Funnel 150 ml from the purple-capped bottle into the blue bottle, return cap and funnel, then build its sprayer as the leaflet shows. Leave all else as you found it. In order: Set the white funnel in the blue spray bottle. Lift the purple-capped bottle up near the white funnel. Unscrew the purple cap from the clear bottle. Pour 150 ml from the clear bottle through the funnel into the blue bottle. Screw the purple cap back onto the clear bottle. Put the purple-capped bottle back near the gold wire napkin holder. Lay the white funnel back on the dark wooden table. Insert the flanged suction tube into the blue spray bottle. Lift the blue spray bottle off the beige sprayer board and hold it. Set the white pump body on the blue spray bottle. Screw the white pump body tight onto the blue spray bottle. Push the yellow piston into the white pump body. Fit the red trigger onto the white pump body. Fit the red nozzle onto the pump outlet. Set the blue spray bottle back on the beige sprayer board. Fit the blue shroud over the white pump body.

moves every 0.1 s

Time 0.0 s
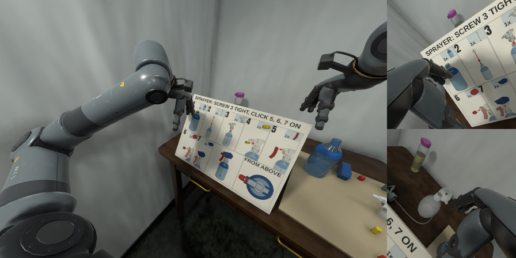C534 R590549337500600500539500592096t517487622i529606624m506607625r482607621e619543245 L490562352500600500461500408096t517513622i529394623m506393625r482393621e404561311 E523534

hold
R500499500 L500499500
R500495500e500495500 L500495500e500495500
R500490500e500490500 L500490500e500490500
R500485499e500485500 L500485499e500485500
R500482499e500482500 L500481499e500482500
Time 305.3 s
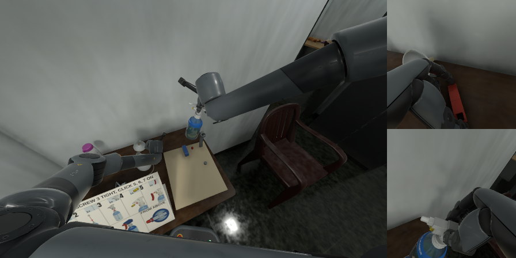C549 R507596362470594517551501586011t515534623i525560625m506563625r487554621e576508290 L432701379517593534593495465046t517497623i527411625m506456573r487460565e416600291 E506549

Lt500492500i499509500m500500497r500500497
Lm500500497r500500497
hold
L501499500
L502496500
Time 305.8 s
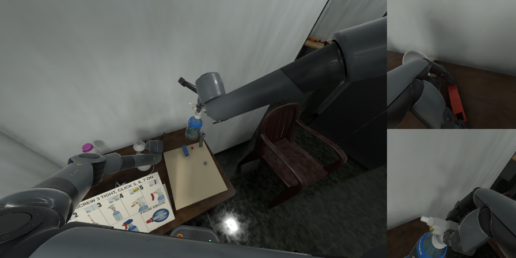C549 R507596362470594517551501586011t515534623i525560625m506563625r487554621e576508290 L432700379517593534593495465044t516495623i527413625m506456570r487460562e416600291 E506549

L502493500
L502491500t501491500i499509500m500500499r500499499
L502489500t501490500i499510500m500500498r500499498e494492504
L503489500t501489500m500500497
L502491500t501488500i499512499r500499498
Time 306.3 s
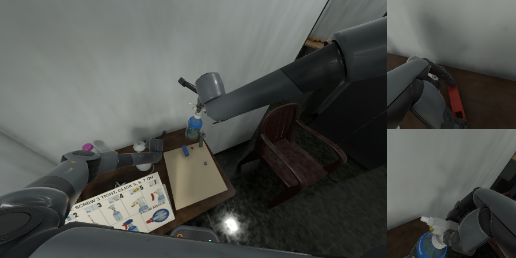C549 R507596362470594517551501586011t515534623i525560625m506563625r487554621e576508290 L433696379518593534593495465041t516493623i527415625m506456567r487459560e413597291 E506549

L502494500t501487500i499513499m500499498r500499498
L501497500t502486500i499514499m500499498r500499498
hold
L500499500
Lm500500498r500500498
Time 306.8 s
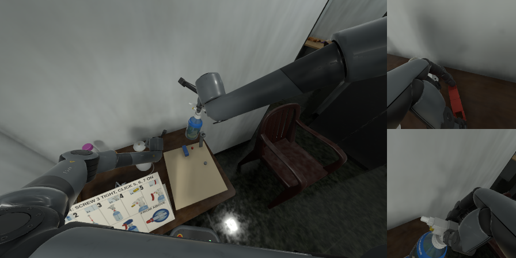C549 R507596362470594517551501586011t515534623i525560625m506563625r487554621e576508290 L434695379518593533593495465041t516493624i527415625m506455565r487458558e412596291 E506549

L501499500499500501500
L503498497498501502500
L507497494497503504500
L511495491494506508500
L515493489492507510500
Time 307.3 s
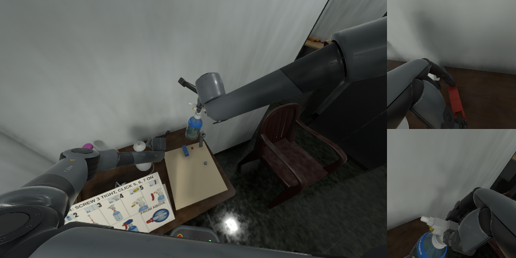C549 R507596362470594517551501586011t515534623i525560625m506563625r487554621e576508290 L437693376511596526591500459041t516493624i527415625m506455563r486458556e413595293 E506549

L517493487492507510500
L518494486492508510500
L519495485492508511500
L519495485492508511500e510496509
L520496484491508510500
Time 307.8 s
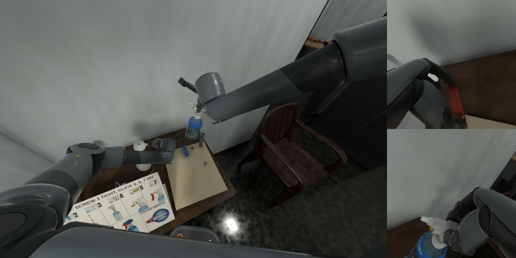C549 R507596362470594517551501586011t515534623i525560625m506563625r487554621e576508290 L446690368495599511583511445041t516493624i527415625m506455563r486458556e416594296 E506549

L520496484491507510500
L520498483492507511500
L521498483492508511500
L522499482491508510500
L521499482491507510500
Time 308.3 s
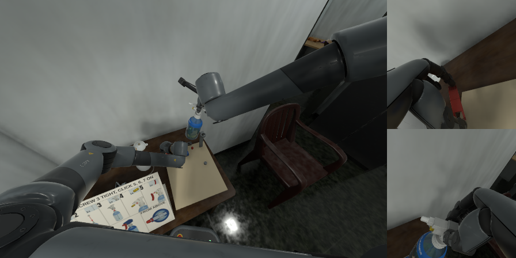C549 R507596362470594517551501586011t515534623i525560625m506563625r487554621e576508290 L457689358476597497572515432041t516493624i527415625m506455563r486458556e424595299 E506549

L521500482492507511500
L521500482492508511500e522502505
L521500482492508510500
L521500483492508510500
L521502482491507511500
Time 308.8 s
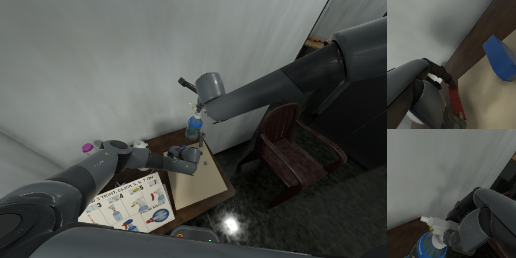C549 R507596362470594517551501586011t515534623i525560625m506563625r487554621e576508290 L467689349457589488557517420041t516493624i527415625m506455563r486458556e435597301 E506549

L521502482491507511500
L520502483492508510500
L520502483492508510500
L519503483492508511500
L518504483492508511500
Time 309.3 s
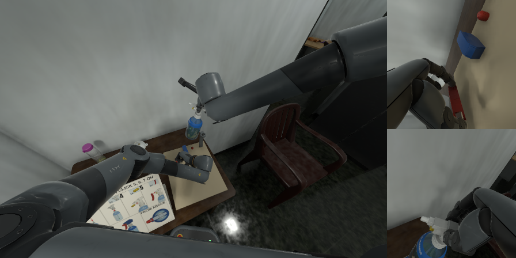C549 R507596362470594517551501586011t515534623i525560625m506563625r487554621e576508290 L477690339438576483542514410041t516493624i527415625m506455563r486458556e449600299 E506549

L517505484492508510500
L517504485492507510500
L516504486492507510500e527504490
L514505488493507509500e525503490
L508506493496504505500e517504490
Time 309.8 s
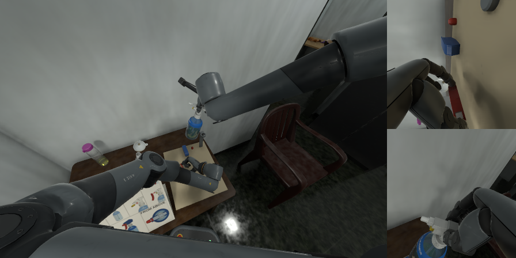C549 R507596362470594517551501586011t515534623i525560625m506563625r487554621e576508290 L485692332423561483527507404041t516493624i527415625m506455563r486458556e463603293 E506549

L502508497
L500509500
L499509500
L500507499e503507491
L500505500e501507492
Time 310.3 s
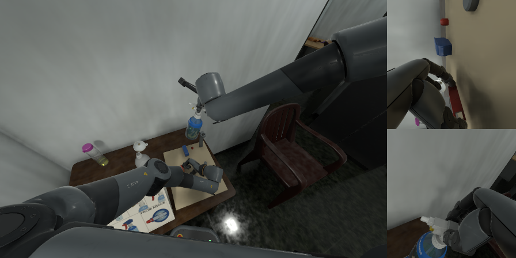C549 R507596362470594517551501586011t515534623i525560625m506563625r487554621e576508290 L485696332423561482528507404041t516493624i527415625m506455563r486458556e467606288 E506549

Le501504495
hold
hold
hold
L500502499
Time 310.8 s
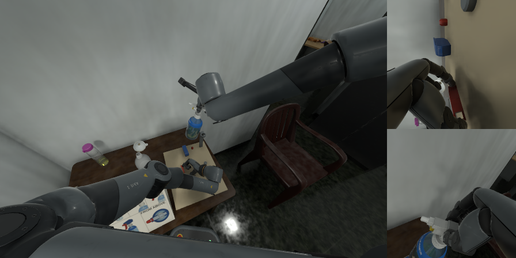C549 R507596362470594517551501586011t515534623i525560625m506563625r487554621e576508290 L485697332423561482528507404041t516493624i527415625m506455563r486458556e467607287 E506549

L500503499
L500503499
hold
hold
L499501500
